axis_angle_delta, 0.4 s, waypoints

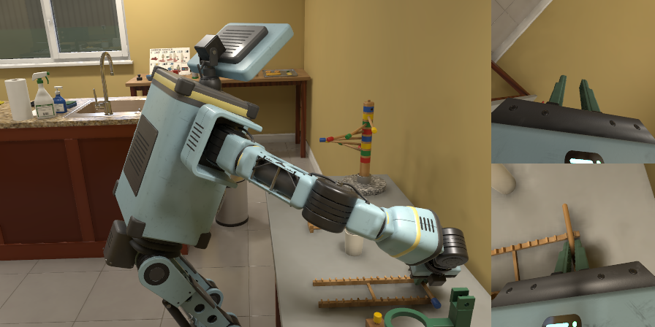R 481 -544 25, 21 52 -82, 92 -39 -1, 9. L 364 781 265, 92 5 -38, 33 38 86, 27. Base. Camera -313 -1271 732, 36 87 -34, 92 -39 -3

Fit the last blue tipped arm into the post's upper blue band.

right position: 1.7 0.6 7.3; rotation: -0.40 -0.88 -0.26 5.3; gripper: 0.0
left position: 0.0 0.0 0.0
base: 0.0 0.0 0.0
